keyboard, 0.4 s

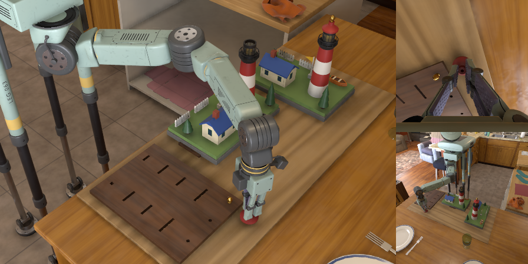R 126 944 757, 0 100 0, 44 0 -90, 14. Base. Camera 996, 0 68 74, 100 0 0

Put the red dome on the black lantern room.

> d6 r50 w33 x5
